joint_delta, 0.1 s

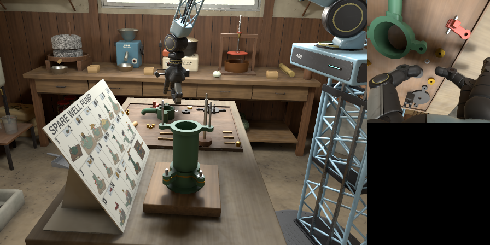R joints 29 53 -10 102 18 26 39, 587 -388 937, 0 0 -100, 1 -100 0, 30, tips 0 -30 157, 30 125 156, 0 24 160, -30 125 157. Torso joints 708. Base. Camera 859 985 1392, -21 -90 -37, -98 21 2

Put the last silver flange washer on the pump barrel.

R501502504505502492499495t500503501i500499501m500498499r500500500 B500500500
